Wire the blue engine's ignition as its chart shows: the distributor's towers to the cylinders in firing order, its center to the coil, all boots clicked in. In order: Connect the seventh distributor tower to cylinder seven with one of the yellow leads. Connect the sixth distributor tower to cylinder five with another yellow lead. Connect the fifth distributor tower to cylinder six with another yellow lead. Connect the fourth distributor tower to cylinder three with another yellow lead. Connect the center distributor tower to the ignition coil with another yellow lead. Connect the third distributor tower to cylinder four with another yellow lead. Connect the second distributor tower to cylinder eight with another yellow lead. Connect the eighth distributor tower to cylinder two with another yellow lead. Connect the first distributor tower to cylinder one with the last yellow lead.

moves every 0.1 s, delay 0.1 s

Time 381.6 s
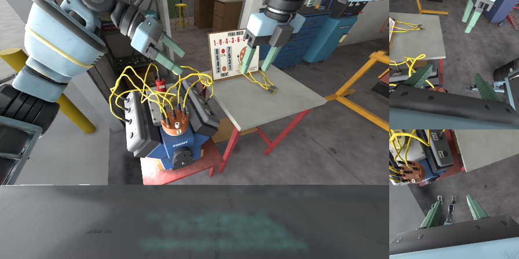C551 R548550346497599510597500524060e603498285 L495548350577564500500500400100e405552305 E500552

B502464522
B502463522
B501463522
B501462523
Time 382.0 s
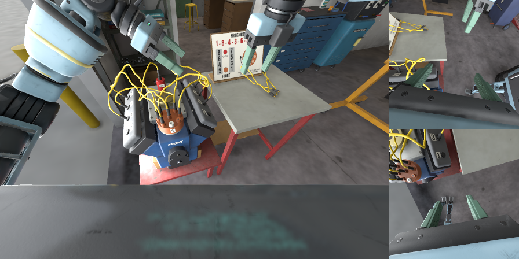C551 R548550346497599510597500524060e602498285 L495548350577564500500500400100e405552305 E500552

B502462524
B502461524
B501461524
B501460524
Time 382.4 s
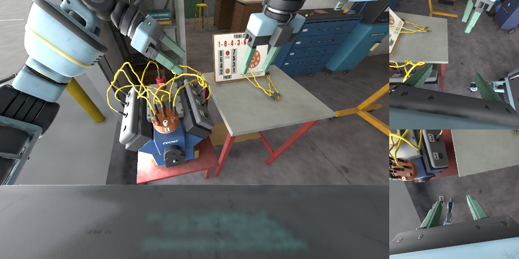C551 R548550346497599510597500524060e602498285 L495548350577564500500500400100e405552305 E500552

B502460524
B502459524
B502459525
B501459525
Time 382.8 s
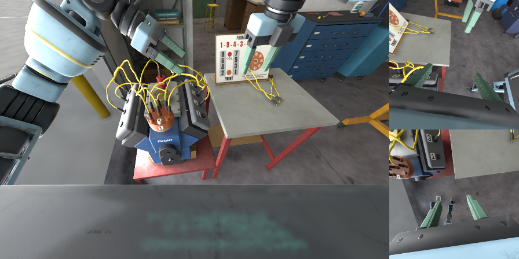C551 R548550346497599510597500524060e602498285 L495548350577564500500500400100e405552305 E500552

B501459525
B502459525
B502459525
B502458525
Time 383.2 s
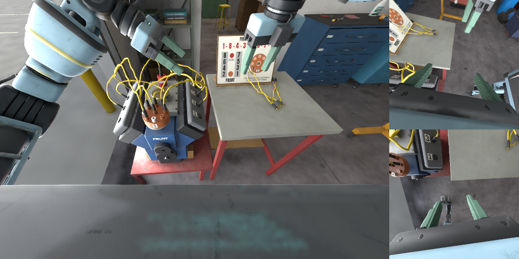C551 R548550346497599510597500524060e602498285 L495547350577564500500500400100e405552305 E500552

B502458525
B501458525
B501458525
B502458526
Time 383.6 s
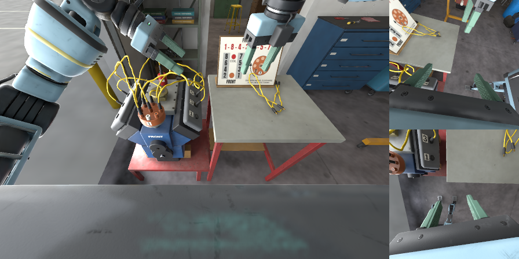C551 R548550346497599510597500524060e602498285 L495548350577564500500500400100e405552305 E500552

B502459526
B502459525
B502458525
B501458525
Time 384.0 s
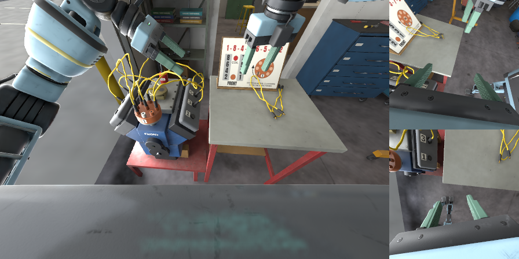C551 R548550346497599510597500524060e602498285 L495548350577564500500500400100e405552305 E500552

B501459525
B502459525
B502459525
B502460524
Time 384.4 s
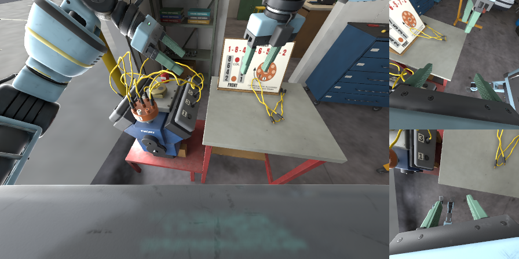C551 R548550346497599510597500524060e602498285 L495547350577564500500500400100e405552305 E500552

B501460524
B501460524
B501461524
B502462523
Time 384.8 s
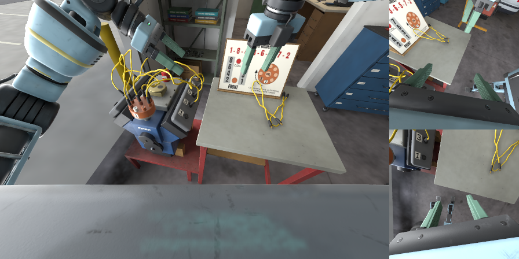C551 R547550346497599510597500524060e602498285 L495548350577564500500500400100e405552305 E500552

B502462523
B502463523
B501463523
B501464522
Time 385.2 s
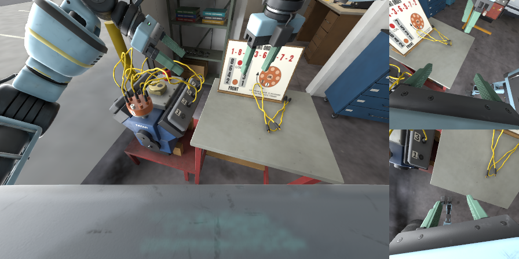C551 R548550346497599510597500524060e602498285 L495548350577564500500500400100e405552305 E500552

B501464521
B501465521
B501465521
B501466520
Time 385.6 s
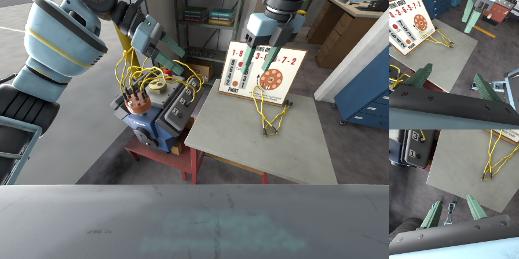C551 R547550346497599510597500524060e602498285 L495548350577564500500500400100e405552305 E500552

B501467520
B501468519
B502469519
B502470519
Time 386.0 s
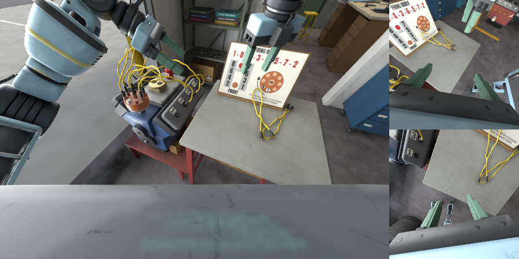C551 R548550346497599510597500524060e603498285 L495548350577564500500500400100e405552305 E500552

B501470518
B500471517
B501472517
B501473517
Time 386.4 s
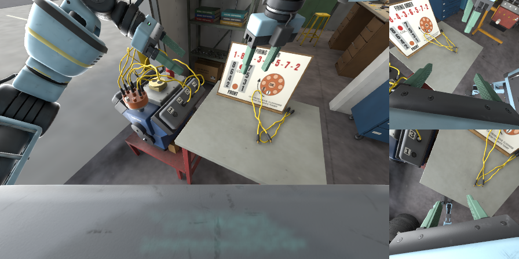C551 R547550346497599510597500524060e603498285 L495548350577564500500500400100e405552305 E500552

B501474516
B501476515
B501477514
B500477514
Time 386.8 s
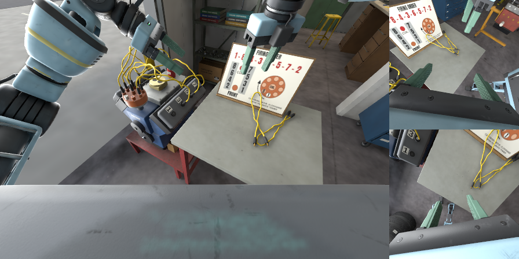C551 R547550346497599510597500524060e603498285 L495548350576564500500500400100e405552304 E500552

B500478513
B501479512
B501480512
B500481511
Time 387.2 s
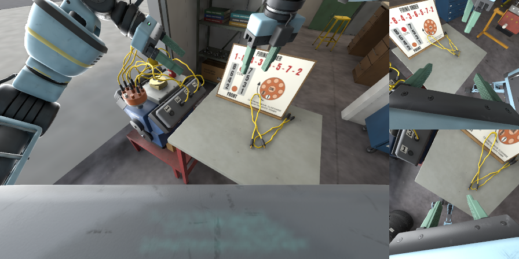C551 R547550346497599510597500524060e603498285 L495548350577564500500500400100e406552304 E500552

B500483511
B501484510
B501485509
B500486508
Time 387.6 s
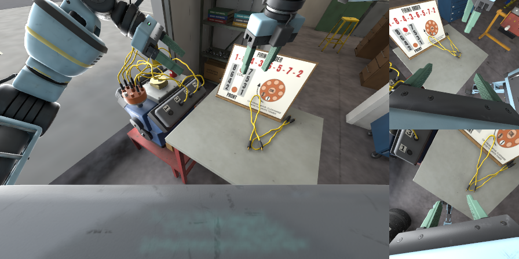C551 R548550346497599510597500524060e603498286 L495547350577564500500500400100e406552304 E500552

B500487508
B500489507
B500490506
B500491505
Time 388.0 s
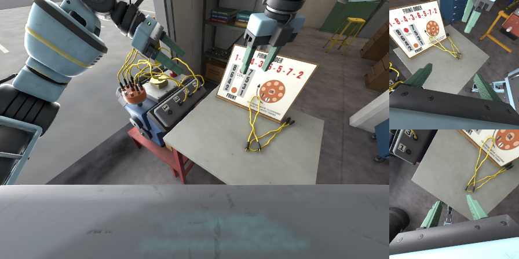C551 R547550346497599510597500524060e603498286 L495548350576564500500500400100e406552304 E500552

B500492505
B500493504
B500494503
B501496503
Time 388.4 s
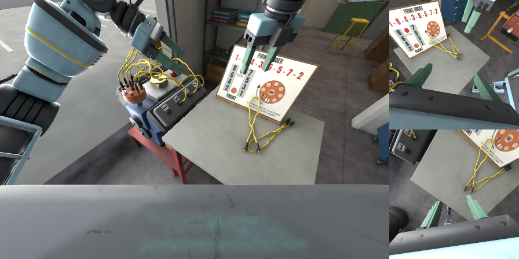C551 R548550346497599510597500524060e604498286 L495548350577564500500500400100e406552304 E500552

B501498502
B500499501
hold
hold
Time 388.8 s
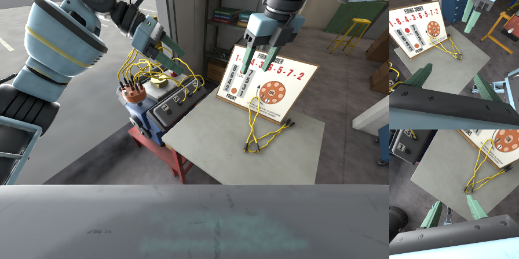C551 R548550346497599510597500524060e604498285 L495548350577564500500500400100e406552304 E500552

hold
hold
R502508500498502499500
R506518498495505499500
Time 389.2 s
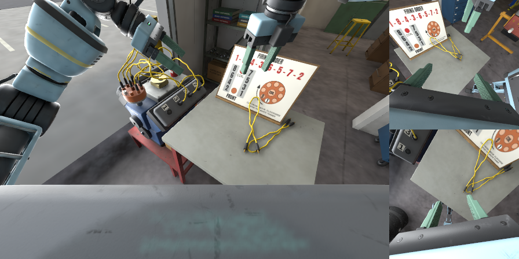C551 R548550346497599510597500524060e604498286 L495548350577564500500500400100e406552304 E500552

R511533496491509499500
R515545495487512498500e501517511
R516553494485514498500e499521514
R516555494484515499500e500526515
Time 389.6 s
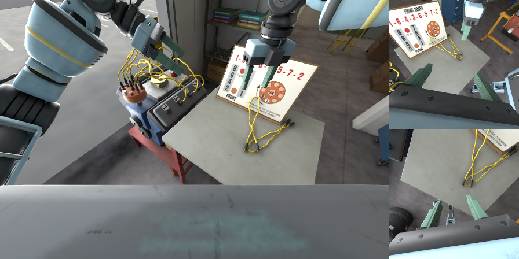C551 R553566344500600495600500510060e604504289 L495548350576564500500500400100e406552304 E500552

R516556493484515500500e502530515
R516557493484515501500e504539516
R516555494484515502500e506544514
R516552495485515502500
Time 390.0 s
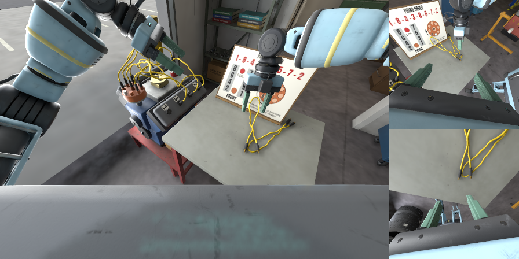C551 R559590341496596471599501487060e605517296 L495548350576564500500500400100e406553304 E500552

R515556493484515503500
R514554494485515504500
R514552495486514505500e500549504
R513548495487513505500e497547503
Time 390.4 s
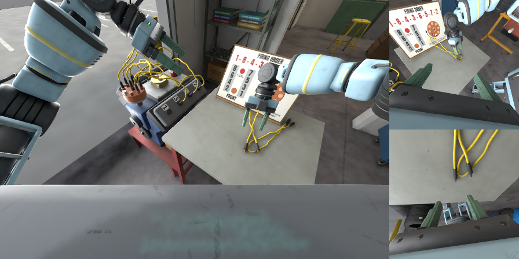C551 R566613339482586452594500465060e606536300 L495548350577564500500500400100e406552304 E500552

R509536496490510504500
R505523498494507503500
R502510500
hold
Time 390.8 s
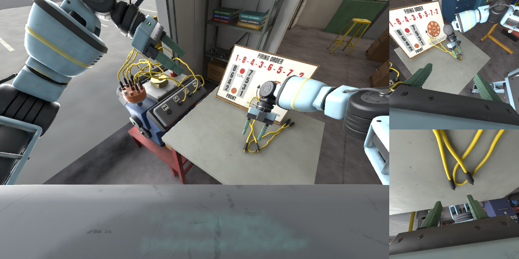C551 R569627338470578445588500452060e605552301 L495548350576564500500500400100e406552304 E500552

R500500500
R500500500500500500500
R499502499500500500474
R495513495500498500500
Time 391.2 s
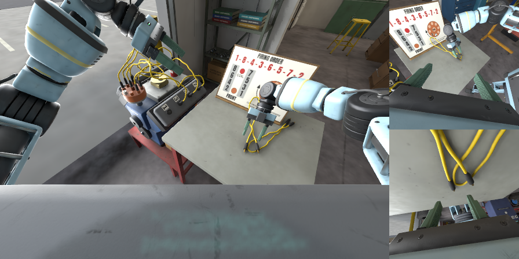C551 R569627338470578445588500452060e605553301 L495548350577564500500500400100e406552304 E500552

R491524491500497500500
R491526491500497500500
R494520494
R496516497
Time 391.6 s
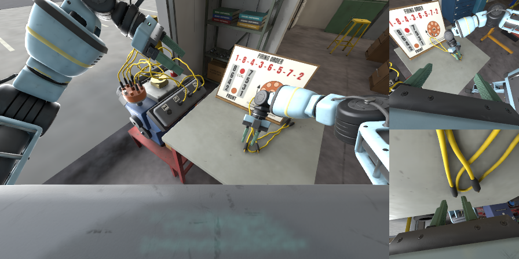C551 R566636335472578444590500456034e603557301 L495548350577564500500500400100e406553304 E500552

R496513498
R494507501
R491502504e489500505
R490501505e488500505
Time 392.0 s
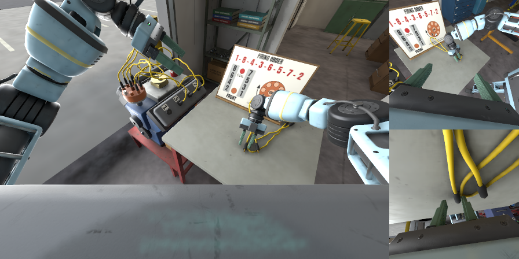C551 R564641335472578444590500456034e601561301 L495548350576564500500500400100e406552304 E500552

R492503504e491502504
R497506501e495504502
R500505500e498504501
R501502501e500502500
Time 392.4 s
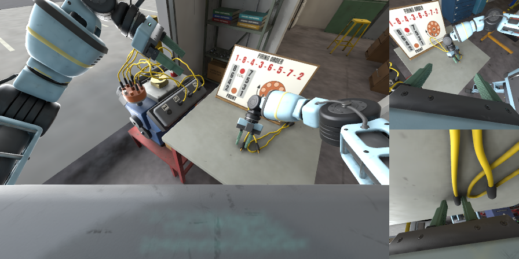C551 R561642336472578444590500456034e597561303 L495548350577564500500500400100e406553304 E500552

R501502500
hold
hold
R502501499500499499482
R504501498500499499466
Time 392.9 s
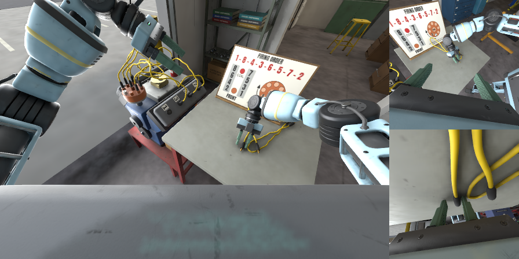C551 R561642336472578444590500456034e597562303 L495548350577564500500500400100e406552304 E500552

R504501498500500500500
hold
hold
hold
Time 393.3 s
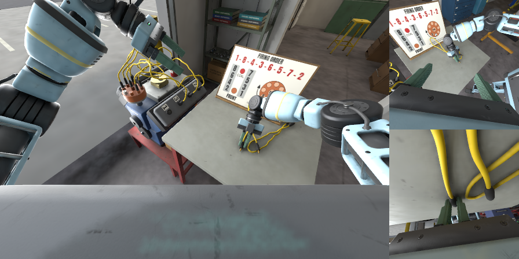C551 R562642335472578444590501456014e598561302 L495548350577564500500500400100e406552304 E500552

hold
hold
hold
R501494499 L500500500500500500510
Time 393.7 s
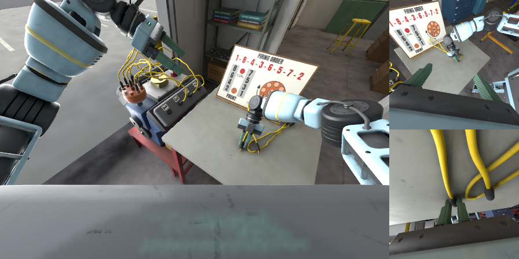C551 R562642335472578444590501456014e598561302 L495548350577564500500500400100e406552304 E500552

R501485499
R500472501502498499500
R501463502504496498500
R503458503509490496500e515461496 L500500500
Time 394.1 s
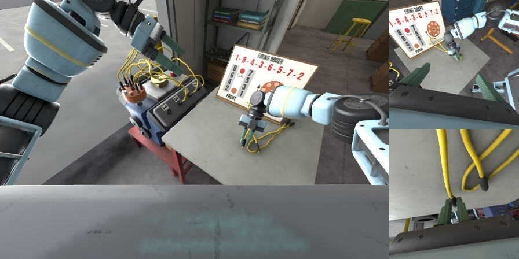C551 R563634335474579445591500458014e601557302 L495547350577564500500500400110e406552304 E500552

R505456504515485495500e516455494
R506455505519481495500e517454489
R506454506522478496500e517457486
R506454507523478497500e519461482
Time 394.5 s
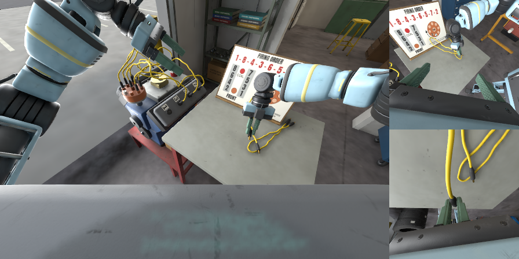C551 R565615337492592462598501480014e608539299 L495548350577564500500500400110e406553304 E500552

R505455508523478498500e521467479
R504454508523478501500e522471476
R503453508522478503500
R502451507522478505500
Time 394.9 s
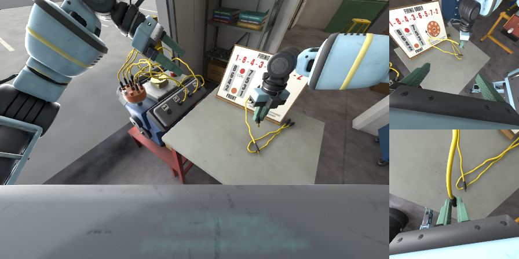C551 R567595340500600495599501514014e617524290 L495548350577564500500500400110e406553304 E500552

R501452506522478506500
R500451507522479508500 L501503499500499500500
R499451507521479510500e525500468 L501505497500498500500
R498450506520478513500e524504468 L502509496500496500500
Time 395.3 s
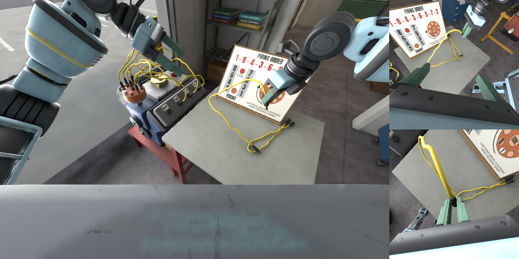C551 R567574343487596526589500546014e628520277 L495548350577564501501500400110e406553304 E500552

R498450504519478514500e522509470 L502513494500494500500
R498451503517478515500e518513476 L503519492500493500500
R497449503516478517500e514512480 L504520490500491500500
R497450502514480517500 L505526488499490500500
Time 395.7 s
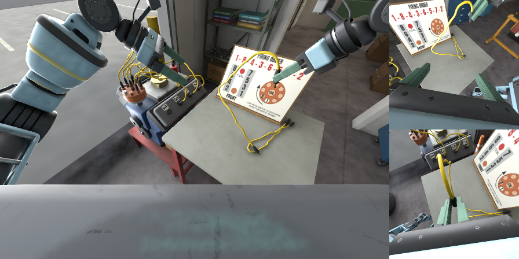C551 R566552344457580541569501572014e637523264 L496555347576564508510501400110e402556302 E500552

R498449501512483515500 L505526487500489500500
R498452501508488510500 L504528487500489500500
R499453501504493506500 L504527488500489499500
R499454500501497503500e492482506 L504527488500489499500
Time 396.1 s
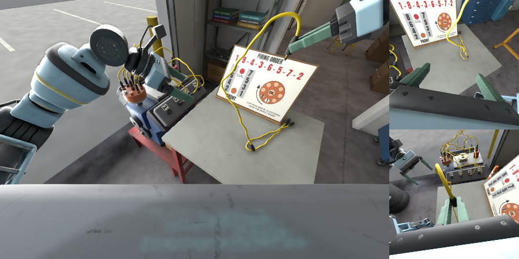C551 R565531345434564540551500586014e639525262 L498566342574564520526500403110e397563297 E500552

R499455500 L504526487500489500500
R499454500 L504525487500489500500
R500455500 L504524489500490500500
R500456501 L503520491500492500500
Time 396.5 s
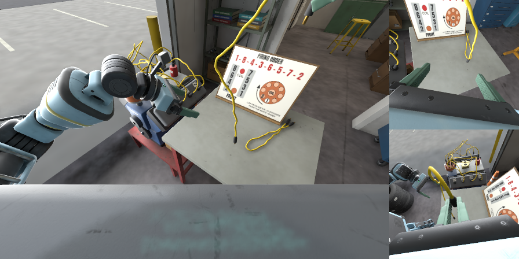C551 R565511344433563539550500587014e635517265 L500577336570564532542500409110e394569294 E500552

R500459501e486479507 L502515493500494500500
R500468500e489482504 L502511495500496500500
R500480500e492490502 L501506497500497500500
R500492501e496497501 L501505498
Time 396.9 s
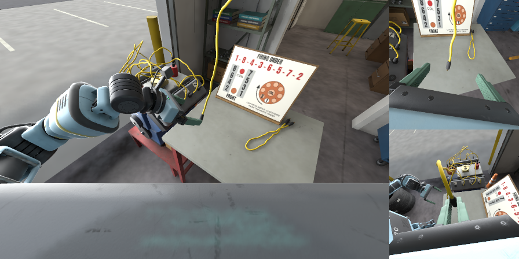C551 R565496345433563539550500587014e630509269 L501584334567564538549500413110e395573292 E500552

Re499499500
hold
L500497500
hold
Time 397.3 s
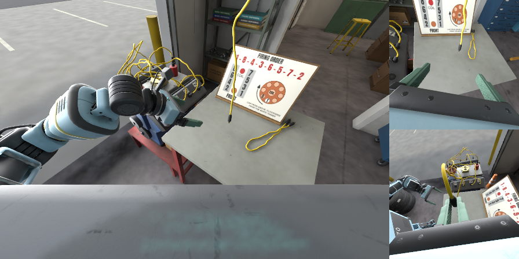C551 R565494344433563539550500587014e628507268 L501583333566564539550501413110e395574292 E500552

hold
hold
R500501500 L499501500
R500501500501500501500
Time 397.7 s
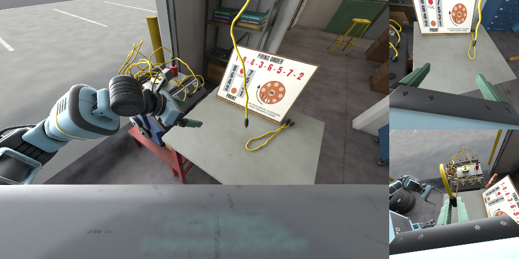C551 R565494344433563539550500587014e628507268 L501584333566564539550500413110e395574291 E500552

hold
hold
hold
hold
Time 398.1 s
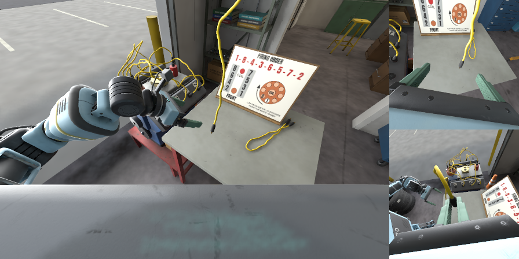C551 R565494344432562539550500586014e629508268 L501584333566564539550500413110e394574291 E500552

hold
hold
hold
hold
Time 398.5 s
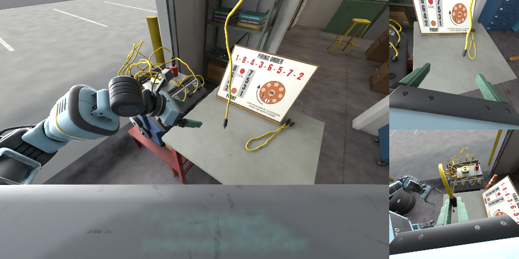C551 R565494344432562539550500586014e629508268 L501584333566564539550500413110e394574291 E500552

hold
hold
hold
hold
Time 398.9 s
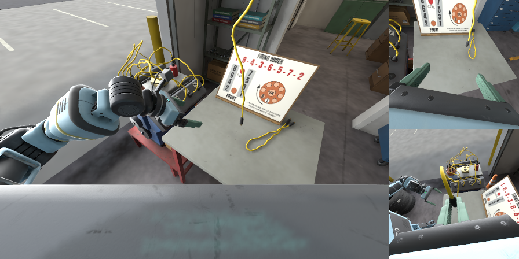C551 R565494344432562539550500587014e629508268 L501584333566564539550500413110e394574291 E500552

hold
hold
hold
hold
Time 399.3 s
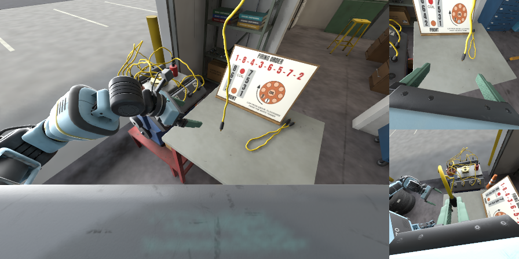C551 R565494344432562539550500587014e629508268 L501584333566564539550500413110e394574291 E500552

hold
hold
hold
hold
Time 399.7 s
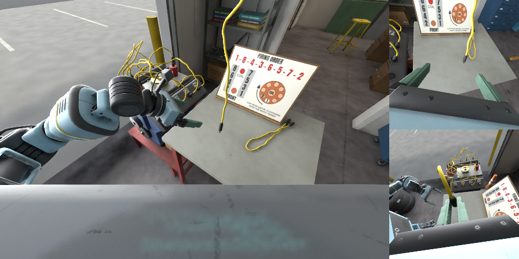C551 R565494344432562539550500587014e629508268 L501584333566564539550500413110e394574291 E500552

hold
hold
hold
hold
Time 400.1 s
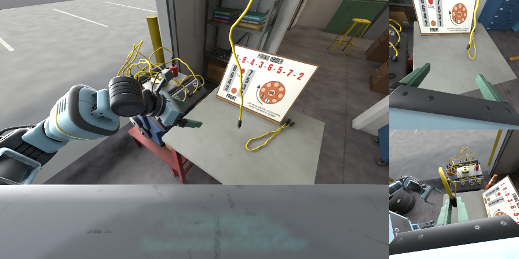C551 R565494344432562539550500587014e629508268 L501584333566564539550500413110e394574291 E500552

hold
hold
hold
hold
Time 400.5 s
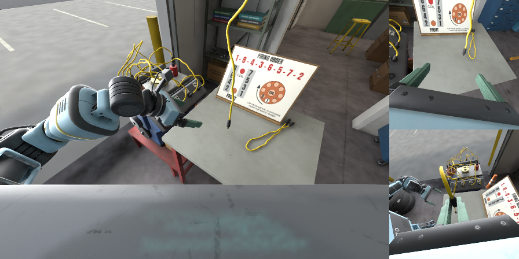C551 R565494344432562539550500587014e629508268 L501584333566564539550500413110e394574291 E500552

hold
hold
hold
hold
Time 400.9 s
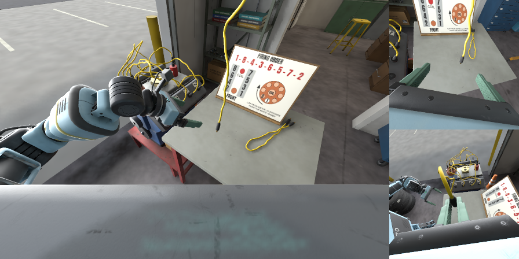C551 R565494344432562539550500587014e629508268 L501584333566564539550500413110e394574291 E500552

hold
hold
hold
hold
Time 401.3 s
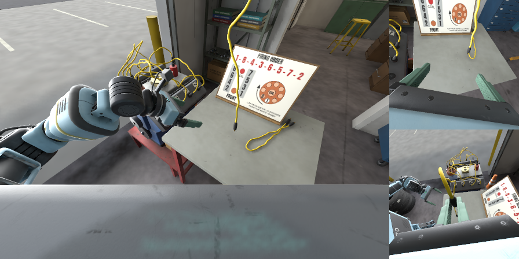C551 R565494344432562539550500587014e629508268 L501584333566564539550500413110e394574291 E500552

hold
hold
hold
hold
